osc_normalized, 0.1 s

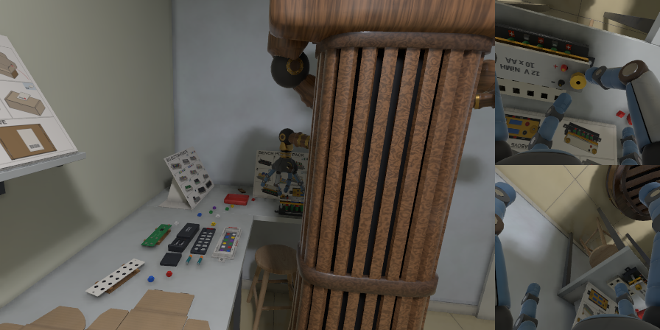R 428 -350 287, 0 0 -100, 0 100 0, 195, tips 0 -110 179, 109 0 179, 0 109 179, -109 0 179. L 471 205 118, 0 0 -100, -83 55 0, 37, tips 0 28 178, 131 0 169, -1 -28 178, -129 0 170. Base. Camera -856 294 553, 97 7 -23, 9 -100 4

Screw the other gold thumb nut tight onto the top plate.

[0.000, 0.000, 0.000, 0.000, 0.000, 0.000, -1.00, 0.000, 0.000, 0.000, 0.000, 0.000, 0.000, 0.000, 0.000, 0.000, 0.000, 0.000, 0.000, -0.006, -0.002, 0.120, 0.000, 0.000, 0.000, 0.61, 0.000, 0.000, 0.000, 0.006, 0.000, -0.010, 0.000, 0.000, 0.000, -0.036, 0.000, -0.030, 0.000, 0.000, 0.000]
